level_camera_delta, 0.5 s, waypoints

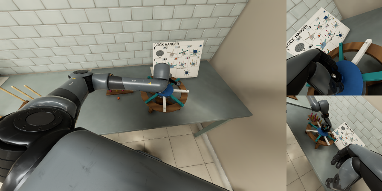R 522 293 130, 0 100 1, -52 0 85, 38, tips 17 20 124, 26 74 124, 6 74 124, -13 40 67. L 147 491 433, 1 100 0, -44 1 -90, 33, tips 20 -19 123, 26 -72 125, 6 -66 123, -13 -42 58. Base. Camera 1444, 0 81 58, 100 0 0

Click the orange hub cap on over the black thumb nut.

R500500500500500500501t500499500i500500500m500500500r500500500 L496478500500501500495t498495501i500503500m500497501r500501508 B500500500
